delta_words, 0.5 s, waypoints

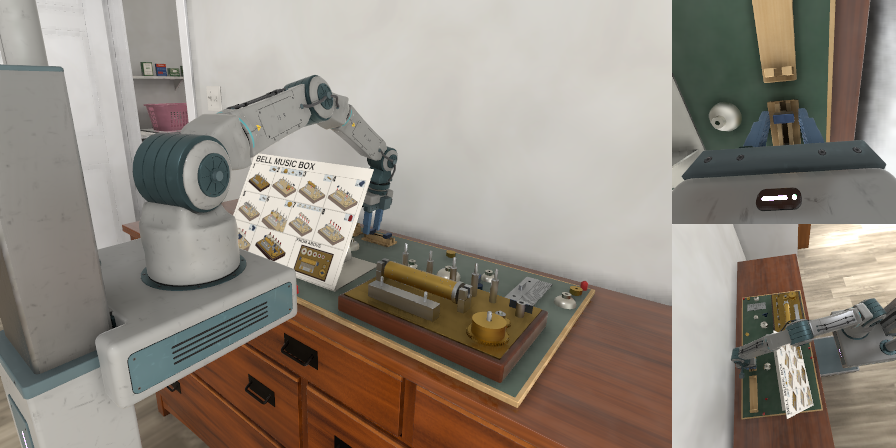R 110 413 1230, -11 99 10, 67 0 74, 41. Base. Camera 462, 0 31 95, 100 0 0

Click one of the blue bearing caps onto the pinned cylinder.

R right 1 up 19 near 1 close 40 B500500500
